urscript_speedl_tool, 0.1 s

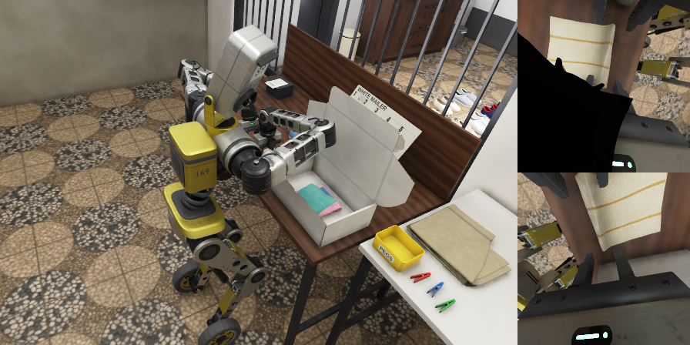R 107 964 1240, 3 100 -5, 86 0 51, 36. L 53 967 1327, 19 93 -32, -86 0 -51, 36. Base. Camera 1824, 5 64 76, 100 -8 0

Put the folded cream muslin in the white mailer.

speedl(in_tool([0.007, -0.001, 0.082, 0.00, 0.00, 0.00]), a=5) # right
rq_move(171) # right
speedl(in_tool([-0.030, 0.003, 0.079, 0.00, 0.00, 0.00]), a=5) # left
rq_move(172) # left
set_base([0.000, 0.000, 0.00])
